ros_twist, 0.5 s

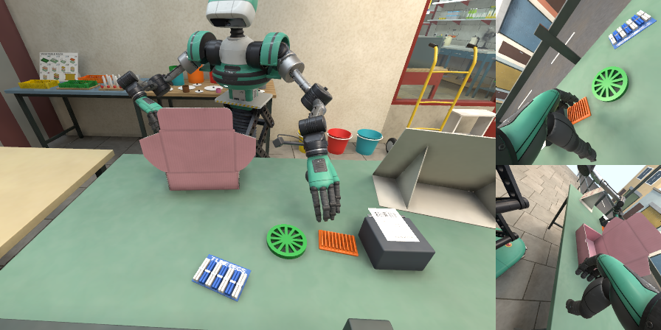R 475 -160 907, 7 5 -100, -4 100 5, 52, tips 15 13 124, 21 81 125, 4 81 125, -13 81 122, -28 83 109. L 600 558 859, -7 17 -98, -91 -40 0, 96, tips 15 10 124, 21 -103 125, 4 -104 125, -12 -104 122, -28 -101 104. Base. Camera 1131 597 1297, -76 -37 -53, -44 90 1

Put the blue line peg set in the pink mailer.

right_twist: {linear: {x: 0.000, y: 0.000, z: 0.000}, angular: {x: 0.00, y: 0.00, z: 0.00}}
right_gripper: {position: 0.052}
right_thumb: {thumb_x: 0.000, thumb_y: 0.000, thumb_z: 0.000}
right_index: {index_x: 0.000, index_y: 0.000, index_z: 0.000}
right_middle: {middle_x: 0.000, middle_y: 0.000, middle_z: 0.000}
right_ring: {ring_x: 0.000, ring_y: 0.000, ring_z: 0.000}
right_little: {little_x: 0.000, little_y: 0.000, little_z: 0.000}
left_twist: {linear: {x: 0.000, y: 0.000, z: 0.000}, angular: {x: 0.00, y: 0.00, z: 0.00}}
left_gripper: {position: 0.096}
left_thumb: {thumb_x: 0.000, thumb_y: 0.000, thumb_z: 0.000}
left_index: {index_x: 0.000, index_y: 0.000, index_z: 0.000}
left_middle: {middle_x: 0.000, middle_y: 0.000, middle_z: 0.000}
left_ring: {ring_x: 0.000, ring_y: 0.000, ring_z: 0.000}
left_little: {little_x: 0.000, little_y: 0.000, little_z: 0.000}
cmd_vel: {linear: {x: 0.054, y: 0.077}, angular: {z: -0.248}}
